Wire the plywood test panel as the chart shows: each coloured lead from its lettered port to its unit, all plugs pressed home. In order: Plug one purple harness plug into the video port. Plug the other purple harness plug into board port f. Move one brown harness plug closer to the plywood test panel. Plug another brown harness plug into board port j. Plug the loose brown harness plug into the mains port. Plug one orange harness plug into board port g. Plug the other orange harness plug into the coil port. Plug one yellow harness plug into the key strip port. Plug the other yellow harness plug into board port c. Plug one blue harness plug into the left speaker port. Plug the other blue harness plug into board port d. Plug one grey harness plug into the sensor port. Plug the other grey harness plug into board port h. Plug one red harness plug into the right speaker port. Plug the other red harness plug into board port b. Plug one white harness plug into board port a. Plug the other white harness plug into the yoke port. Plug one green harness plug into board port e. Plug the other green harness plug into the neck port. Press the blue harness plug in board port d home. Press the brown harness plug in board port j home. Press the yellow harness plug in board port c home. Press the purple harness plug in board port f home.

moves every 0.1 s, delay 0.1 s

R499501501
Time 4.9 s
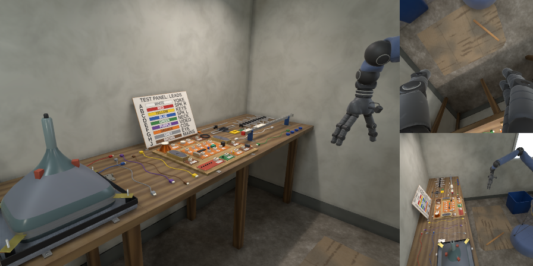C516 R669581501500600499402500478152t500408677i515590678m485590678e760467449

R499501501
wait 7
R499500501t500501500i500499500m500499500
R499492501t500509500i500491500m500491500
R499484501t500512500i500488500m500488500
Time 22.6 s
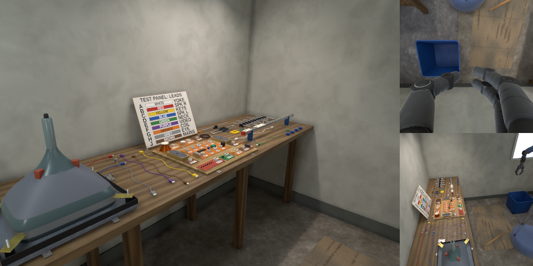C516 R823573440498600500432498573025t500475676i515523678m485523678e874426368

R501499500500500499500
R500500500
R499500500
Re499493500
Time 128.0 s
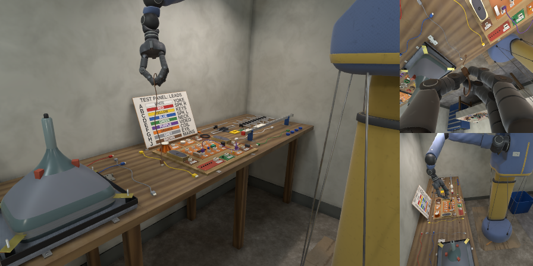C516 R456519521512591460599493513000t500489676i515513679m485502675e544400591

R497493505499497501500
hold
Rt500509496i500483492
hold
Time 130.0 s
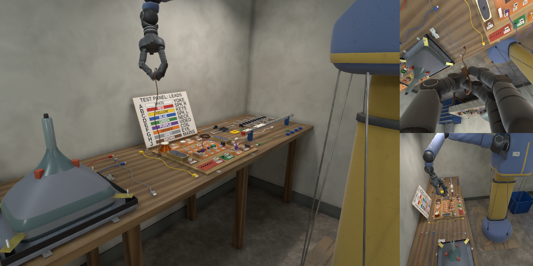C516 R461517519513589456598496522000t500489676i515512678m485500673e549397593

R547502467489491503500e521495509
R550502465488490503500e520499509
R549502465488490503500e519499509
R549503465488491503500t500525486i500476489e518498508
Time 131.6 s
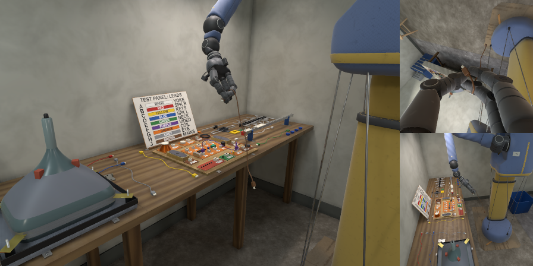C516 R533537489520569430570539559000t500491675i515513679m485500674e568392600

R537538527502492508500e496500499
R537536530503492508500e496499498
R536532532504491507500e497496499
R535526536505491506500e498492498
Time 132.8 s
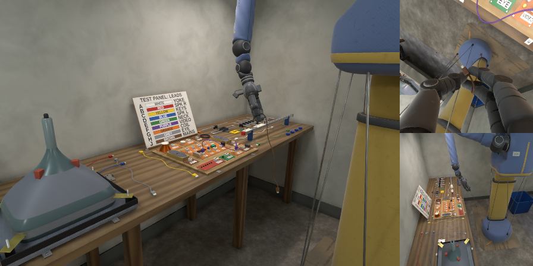C516 R577568538524586454531538587000t500491675i515513679m485500674e566386598

R518514536510490500500e488502496
R505513529513490498500
R493511522516490497500
R484509516518490496500
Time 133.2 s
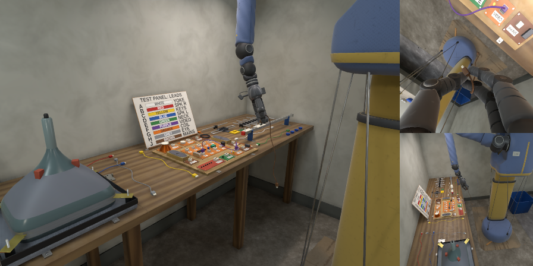C516 R583574553529591471518524595000t500491675i515513679m485500674e560387596

R479509512519490495500
R476509511520490495500
R476509512520490495500
R476509512520490494500
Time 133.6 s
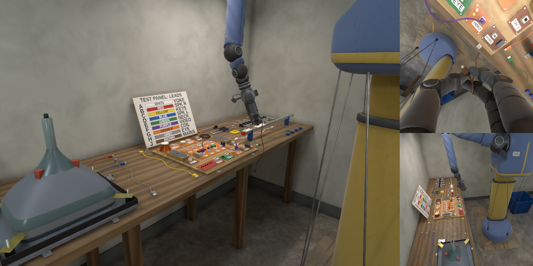C516 R575577560538593499505498600000t500491675i515513679m485500674e548395592

R476510512520490494500
R476510511521490494500
R476510511521490494500
R476511511519490495500
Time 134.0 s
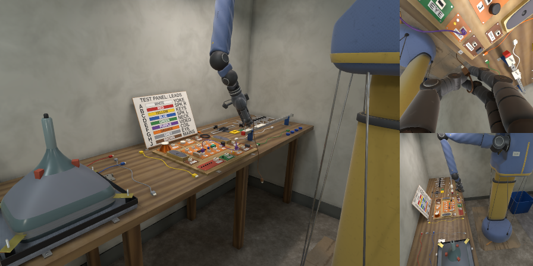C516 R566581567544585529491472596000t500491675i515513679m485500674e534412587

R475513513518491495500
R473516514515493496500
R470520515511495497500
R467523517
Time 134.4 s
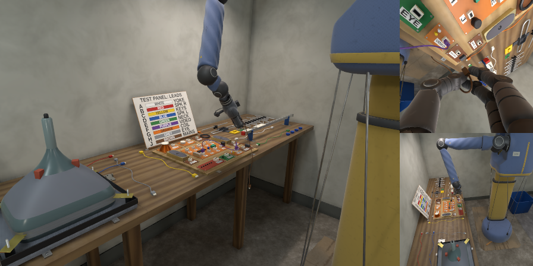C516 R555586574545574551478454586000t500491675i515513679m485500674e524430580

R465526517503498500500
R468524516
R473521513
R481515509
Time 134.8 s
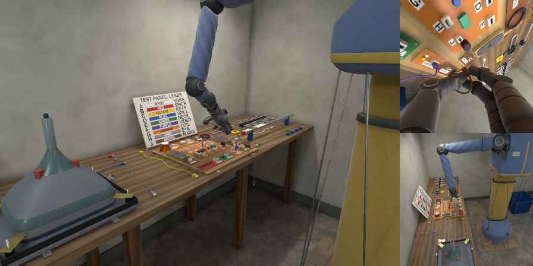C516 R541596581545571554476451584000t500491675i515513679m485500674e520438576

R488510505
R495504503
R499501501
hold
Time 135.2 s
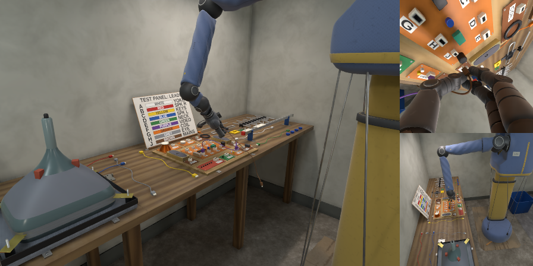C516 R536600584545571554476451584000t500491675i515513679m485500674e519440575

hold
hold
hold
hold
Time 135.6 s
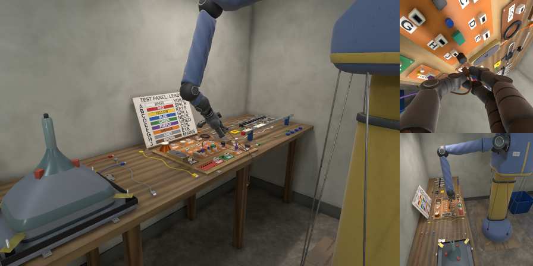C516 R536600584544571554476451584000t500491675i515513679m485500674e520440575

hold
hold
hold
hold
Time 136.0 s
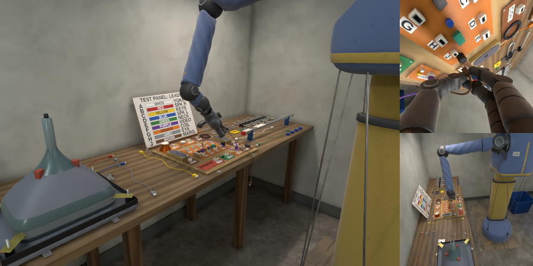C516 R536600584544571554476451584000t500491675i515513679m485500674e520440575

hold
hold
hold
hold
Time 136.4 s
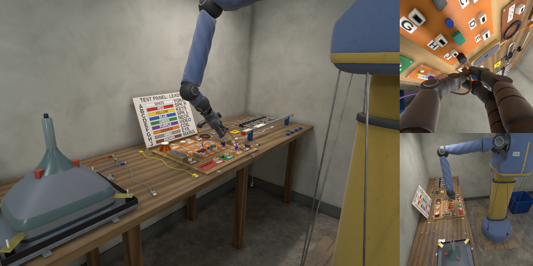C516 R536600584544571554476451584000t500491675i515513679m485500674e520440575

hold
hold
hold
hold
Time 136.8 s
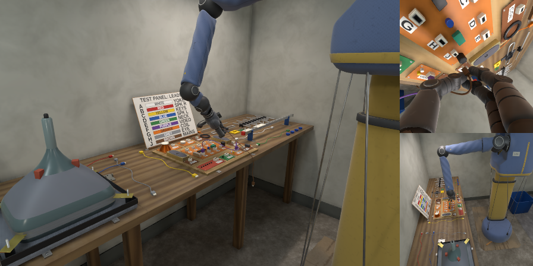C516 R536600584544571554476451584000t500491675i515513679m485500674e520440575

hold
hold
hold
hold
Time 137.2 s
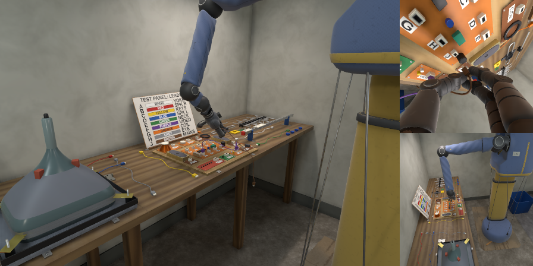C516 R536600584544571554476451584000t500491675i515513679m485500674e520440575

hold
hold
hold
hold
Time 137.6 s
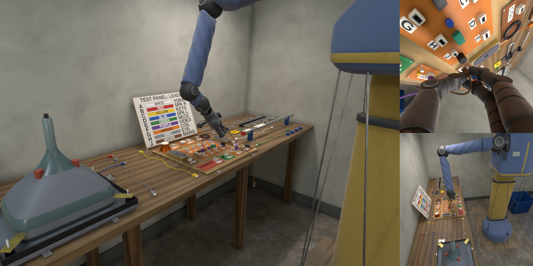C516 R536600584544571554476451584000t500491675i515513679m485500674e520440575

hold
R500505499501500500500
R499510497502500499500
R498516496504500499500
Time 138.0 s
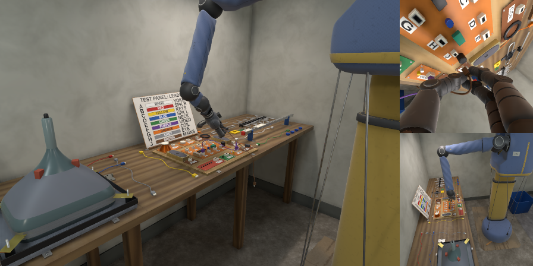C516 R536601583544571555476450583000t500491675i515513679m485500674e518443574

R497520496504500500500
R500520497503500500500e490523485
R502515499502500500500
R502510500
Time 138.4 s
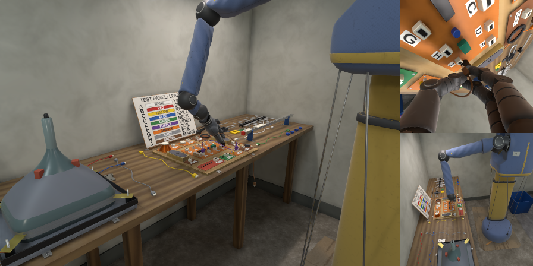C516 R535608582545568558475447581000t500491675i515513679m485500674e516450570

R504506501
hold
R501501500
hold
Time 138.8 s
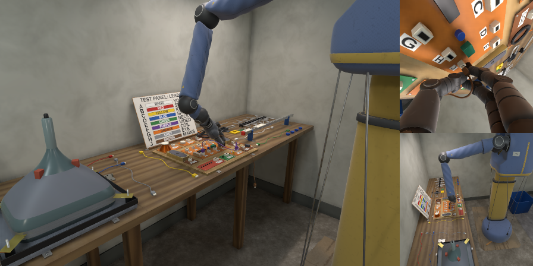C516 R536611583545567558475447581000t500491675i515513679m485500674e515453568

R501500500
hold
hold
hold
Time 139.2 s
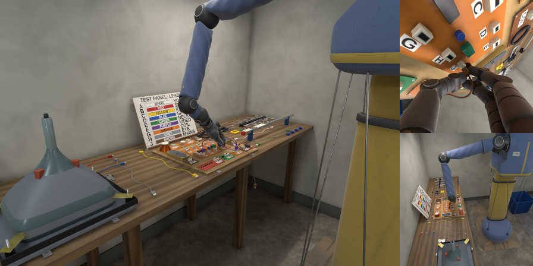C516 R535611583545568558475447581000t500491675i515513679m485500674e515453568

hold
R502501501
R503501502
R504502502
R504502501
R503502500
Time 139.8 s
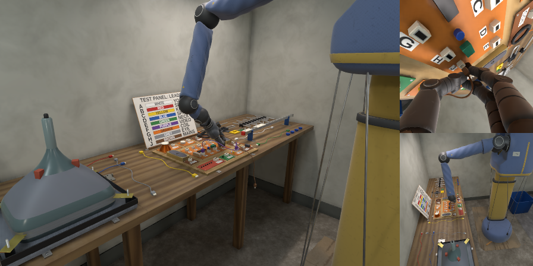C516 R536611583545568558475447581000t500491675i515513679m485500674e515453568

R501502500
R501503500
R501504500
R501500500
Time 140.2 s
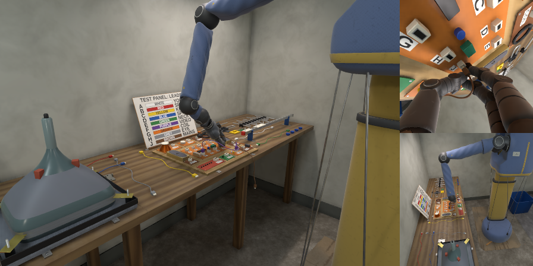C516 R537612583545567559475446581000t500491675i515514679m485500674e515453568

hold
R501500500
hold
hold
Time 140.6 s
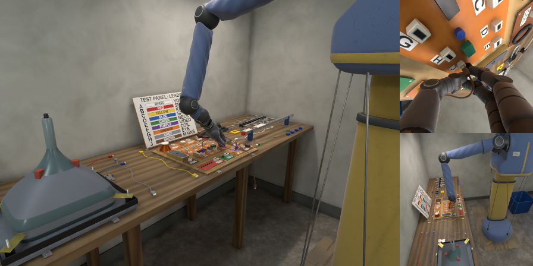C516 R537612583545568558475447581000t500491675i515514679m485500674e515453568

hold
R501502500
R501504500
R501505500
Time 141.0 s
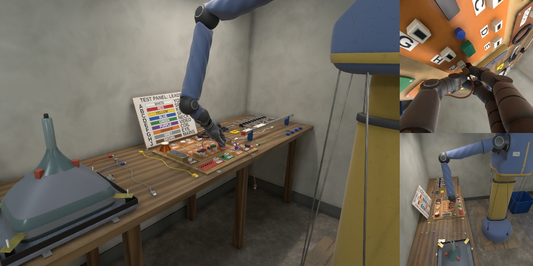C516 R537612584545567559475446581000t500491675i515514679m485500674e515453568

R501507500
R501508500t500522488i500473488
R501510500
R501511500
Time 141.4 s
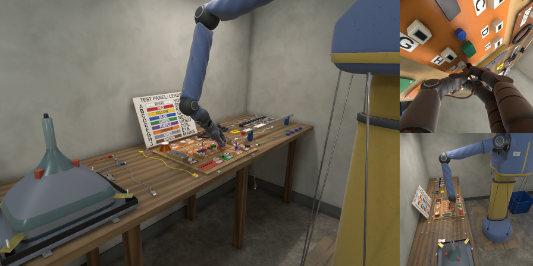C516 R536612583545567559475446580000t500492675i515515679m485501674e514454567

R501512501
R501512501
hold
hold
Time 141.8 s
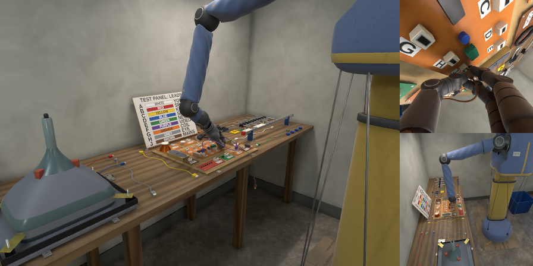C516 R536615583545567559475446580000t500493674i515515680m485501674e514456567

hold
R502503501
R501501501
R501497501
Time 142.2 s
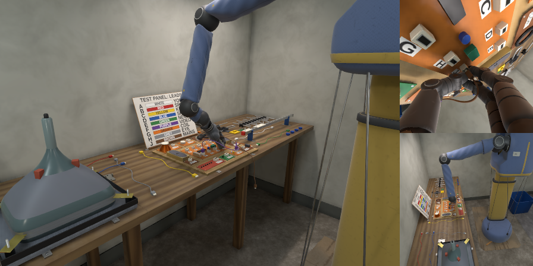C516 R536614583545568559475446581000t500493674i515515680m485501674e514455567

R502492501
R502485502
R502479502
R502477501
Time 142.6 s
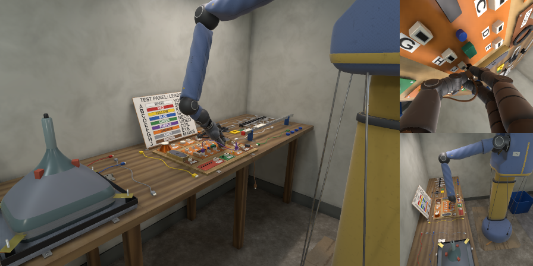C516 R536610584545568558475447581000t500493675i515514680m485501674e516451569

R502478500
R501483500
R501489501
R501495500
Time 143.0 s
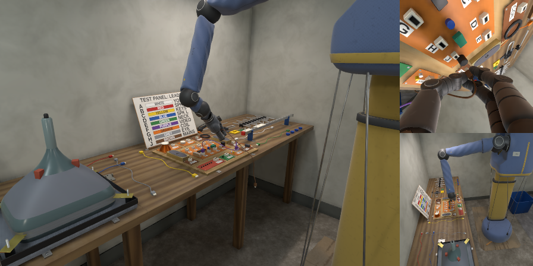C516 R537602584545568558475447581000t500493675i515514680m485501674e517445572

hold
hold
R502500500
hold
